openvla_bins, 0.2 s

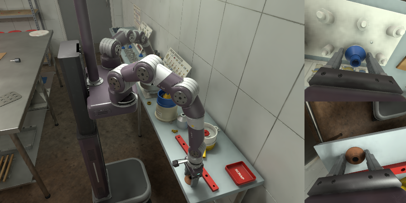R 190 383 971, -2 81 58, -29 -56 77, 58. L -20 -219 1770, -1 81 58, -29 -56 77, 69. Base. Camera 1688, 1 -81 -58

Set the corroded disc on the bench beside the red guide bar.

128 128 128 128 128 128 134 128 128 128 128 128 128 187 128 128 128
